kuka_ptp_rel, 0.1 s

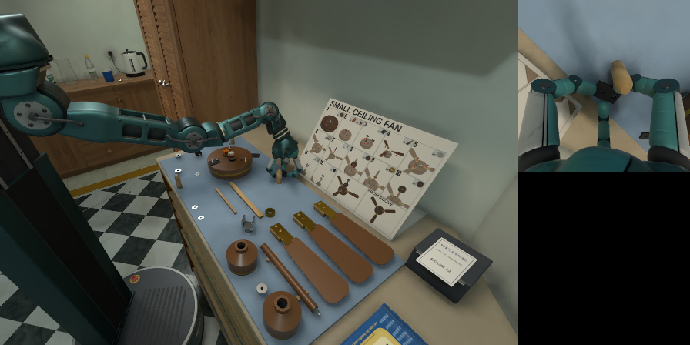R joints -23 59 42 -34 -79 -122, 669 180 19, 0 0 -100, -81 58 0, 30, tips 0 -21 135, 21 12 136, -21 12 137. Torso joints 594. Base. Camera 536 -562 566, 4 81 -58, 100 -7 -2

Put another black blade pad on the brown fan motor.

PTP_REL {A1 0.00, A2 0.11, A3 0.68, A4 0.07, A5 -0.66, A6 -0.44}
GRIP(15.2)
